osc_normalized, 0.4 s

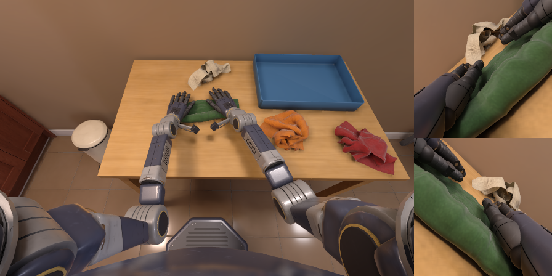R 645 -56 825, 35 13 -93, 86 34 37, 31, tips 56 104 74, 27 143 97, 5 156 99, -18 145 97, -40 123 85. L 622 106 825, 37 -5 -93, -92 14 -38, 29, tips 56 -104 74, 26 -143 97, 4 -153 102, -18 -145 97, -40 -123 85. Base. Head 0 60. Camera 101 0 1521, 50 0 -87, 0 -100 0

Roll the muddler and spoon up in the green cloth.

[0.005, -0.001, 0.010, 0.000, 0.000, 0.000, 0.36, 0.000, 0.000, 0.000, 0.000, 0.000, 0.000, 0.000, 0.000, 0.000, 0.000, 0.000, 0.000, 0.000, 0.000, 0.000, -0.003, 0.000, 0.011, 0.000, 0.000, 0.000, 0.38, 0.000, 0.000, 0.000, 0.000, 0.000, 0.000, 0.000, 0.000, 0.000, 0.000, 0.000, 0.000, 0.000, 0.000, 0.000, 0.000, 0.000, 0.000, 0.000, 0.000]
